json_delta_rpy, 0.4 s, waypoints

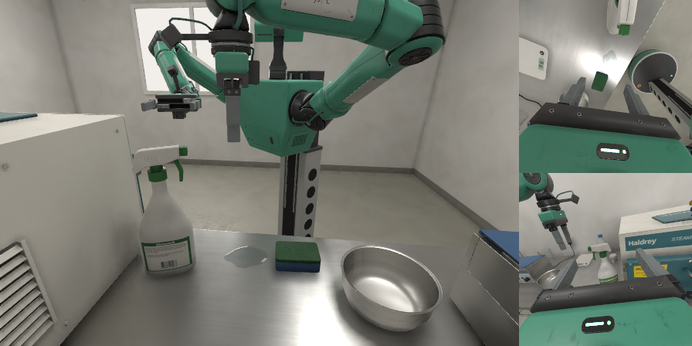R 577 163 315, 58 82 0, 82 -58 -1, 110. L 567 449 299, 1 0 -100, -53 -85 -1, 72. Camera 806 821 388, -58 -73 -36, -78 62 1

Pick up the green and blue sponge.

{"right": {"position": {"x": -0.4, "y": -0.1, "z": 0.2}, "rotation": {"roll": -0.2, "pitch": 0.1, "yaw": -0.1}}, "left": {"position": {"x": -50.9, "y": 36.3, "z": -76.2}, "rotation": {"roll": 0.0, "pitch": 0.3, "yaw": -0.2}, "grip": 0.68}}
